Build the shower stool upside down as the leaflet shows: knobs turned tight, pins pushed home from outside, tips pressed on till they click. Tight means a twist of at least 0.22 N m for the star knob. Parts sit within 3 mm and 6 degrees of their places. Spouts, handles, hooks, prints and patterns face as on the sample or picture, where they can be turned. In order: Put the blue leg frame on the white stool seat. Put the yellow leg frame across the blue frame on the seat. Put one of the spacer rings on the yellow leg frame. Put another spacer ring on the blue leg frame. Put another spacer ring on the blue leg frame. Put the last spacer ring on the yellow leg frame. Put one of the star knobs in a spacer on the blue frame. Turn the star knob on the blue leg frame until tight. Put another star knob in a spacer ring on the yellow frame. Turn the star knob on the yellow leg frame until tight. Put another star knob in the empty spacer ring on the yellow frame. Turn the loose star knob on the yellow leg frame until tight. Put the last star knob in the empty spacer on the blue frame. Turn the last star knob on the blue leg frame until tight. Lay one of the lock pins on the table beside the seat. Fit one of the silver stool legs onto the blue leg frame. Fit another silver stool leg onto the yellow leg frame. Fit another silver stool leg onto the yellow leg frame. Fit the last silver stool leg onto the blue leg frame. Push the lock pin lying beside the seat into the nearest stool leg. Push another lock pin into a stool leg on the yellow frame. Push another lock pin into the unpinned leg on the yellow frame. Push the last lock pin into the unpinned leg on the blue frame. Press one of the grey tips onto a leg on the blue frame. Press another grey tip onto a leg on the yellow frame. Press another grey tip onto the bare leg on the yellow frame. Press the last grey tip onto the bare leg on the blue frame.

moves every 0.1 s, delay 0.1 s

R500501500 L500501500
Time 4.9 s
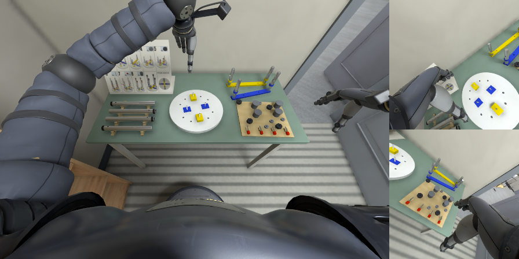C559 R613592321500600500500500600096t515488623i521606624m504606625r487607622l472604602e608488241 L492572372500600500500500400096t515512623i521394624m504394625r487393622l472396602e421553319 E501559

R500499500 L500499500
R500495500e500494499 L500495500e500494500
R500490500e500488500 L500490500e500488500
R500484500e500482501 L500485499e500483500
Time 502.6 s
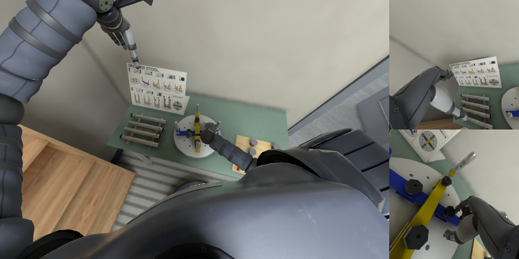C562 R519688342518598503500497600030t515516624i515579625m506544574r490540566l479539559e574628267 L443571362500600500535500406096t515512623i521394624m504394625r487393622l472396602e396552287 E480562

R501501502496485500500
R500501501497485500500l500500501
R499501500497484501500i501499500
R499501500497484501500
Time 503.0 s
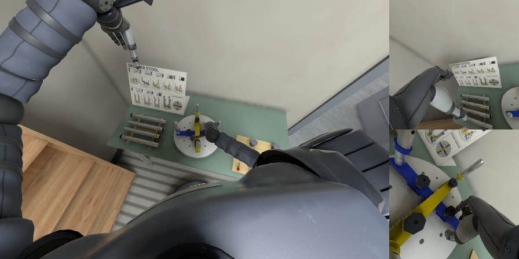C562 R520688343518598503478501598031t515516624i514579625m506544574r490540566l479539560e581625270 L443571361500600500535500406096t515512623i521394624m504394625r487393622l472396602e396552287 E480562

R498501499497485500500
R497501498498490500500i502498500
R496501498
Ri503497500 L498501499
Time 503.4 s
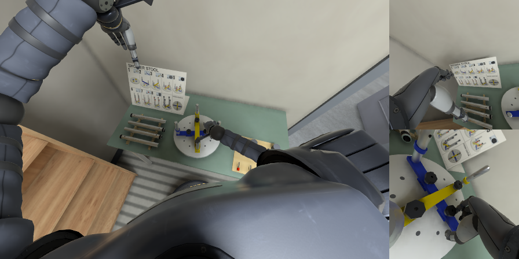C562 R520688343518598503462504592031t515516624i513580625m506544574r490540566l479539560e585622274 L443571361500600500535500406096t515512623i521394624m504394625r487393622l472396602e396552287 E480562

hold
Rt500504500i502498500
R497501498t500505500i501499500 L500501499
R498501498i501499500
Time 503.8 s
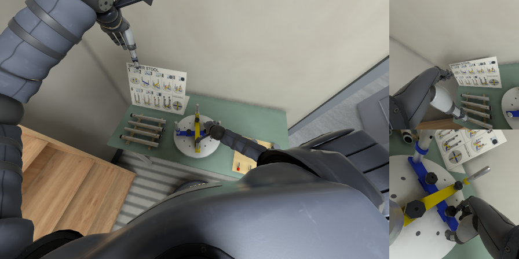C562 R520688343518598503462504592031t515516624i514581625m506544574r490540566l479539560e585622274 L443571361500600500535500406096t515512623i521394624m504394625r487393622l472396602e396552287 E480562

Rt500504500i501499500
R499501499t500503500i501499500
Rt500503500i501499500
Rt500503500i501499500
Rt500503500
Rt500503500i501499500
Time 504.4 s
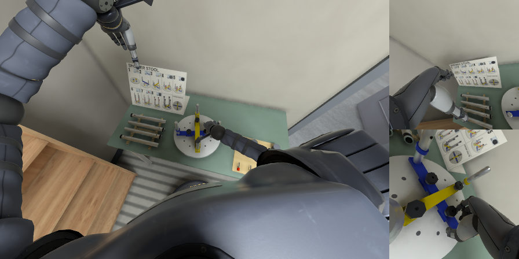C562 R520688343518598503462505592024t515524624i514583625m506544574r490540566l479539560e585622274 L443571361500600500535500406096t515512623i521394624m504394625r487393622l472396602e396552287 E480562

R499501500t500503500
hold
Rt500503500
hold
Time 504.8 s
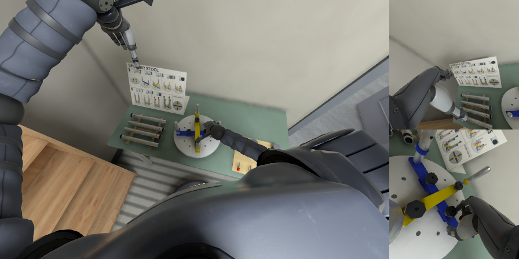C562 R520688343518598502462505592021t515528624i514583625m506544574r490540566l479539560e585622274 L443571361500600500535500406096t515512623i521394624m504394625r487393622l472396602e396552287 E480562

Rt500503500
hold
Rt499503500
hold
Rt500502500
Rt500502500
Rt500502500
Rt500503500
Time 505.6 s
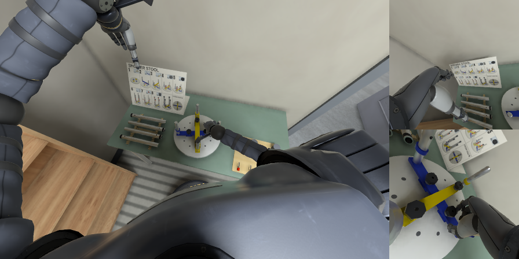C562 R520688343518598502462505592016t515533624i514583625m506544574r490540566l479539560e585622274 L443571361500600500535500406096t515512623i521394624m504394625r487393622l472396602e396552287 E480562

hold
Rt500503500
hold
Rt500503500
Rt500503500
hold
